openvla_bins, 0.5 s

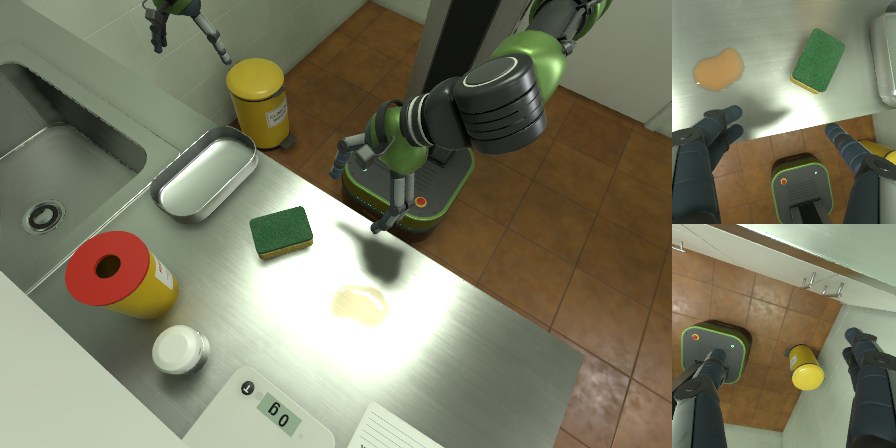R -309 -373 756, -8 47 88, -97 -23 4, 126, tips 0 -75 146, 12 74 147, -12 74 147. L 36 -42 533, -38 57 73, -62 -74 26, 91, tips 0 55 145, 12 -53 147, -12 -53 147. Camera 1467, 3 -44 -90

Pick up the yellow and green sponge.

128 128 128 128 128 128 255 128 128 128 128 128 128 128 128 128 88 129 123 105 137 183 185 128 128 128 128 128 128 128 128 128
